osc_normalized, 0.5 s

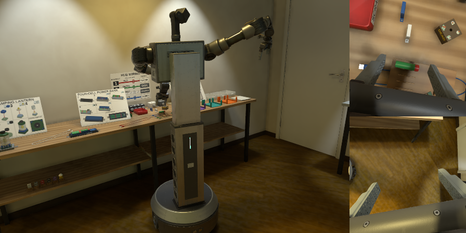R 103 -779 511, 41 -14 -90, 36 -88 30, 110. L 540 15 100, 48 10 -87, 20 -98 0, 80. Base. Camera -1634 553 623, 92 -28 -28, -31 -95 -4

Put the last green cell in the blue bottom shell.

[0.000, 0.000, 0.000, 0.000, 0.000, 0.000, -1.00, 0.007, -0.033, -0.022, 0.000, 0.000, 0.000, -0.45, 0.000, 0.000, 0.000]
